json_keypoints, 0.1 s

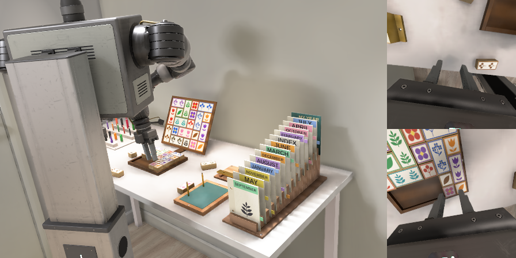R 377 -28 862, -10 -17 -98, -52 -83 19, 34. L 392 219 882, 0 0 -100, -59 -80 0, 44. Base. Camera -890 -581 1452, 91 25 -33, 23 -97 -11
{"right": {"points": [388.6, -7.5, 980.0, 391.0, -5.2, 857.0, 363.0, -50.2, 867.5]}, "left": {"points": [391.7, 219.0, 1002.0, 372.7, 193.1, 882.0, 410.7, 244.6, 882.0]}, "base": [0.0, 0.0, 0.000]}

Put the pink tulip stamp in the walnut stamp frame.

{"right": {"points": [369.3, -30.5, 993.4, 389.5, -14.0, 867.1, 328.0, -83.3, 883.2]}, "left": {"points": [391.6, 218.8, 1002.3, 372.7, 192.9, 882.3, 410.6, 244.4, 882.3]}}
